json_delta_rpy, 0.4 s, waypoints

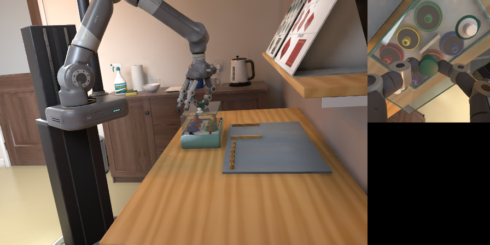R 365 397 170, -1 -1 -100, -24 -97 1, 23, tips 0 -25 175, 30 100 175, 0 22 177, -30 95 177. Base. Camera 1184 -564 422, -67 69 -26, 73 68 -9

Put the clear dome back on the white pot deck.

{"arm": {"position": {"x": 0.1, "y": -0.4, "z": -1.2}, "rotation": {"roll": 0.2, "pitch": -0.1, "yaw": 0.0}, "grip": 0.05, "thumb": {"thumb_x": 0.0, "thumb_y": 18.4, "thumb_z": -6.8}, "index": {"index_x": 0.0, "index_y": -0.3, "index_z": 0.2}, "middle": {"middle_x": 0.0, "middle_y": -28.1, "middle_z": -12.0}, "ring": {"ring_x": 0.0, "ring_y": -0.1, "ring_z": 0.1}}}
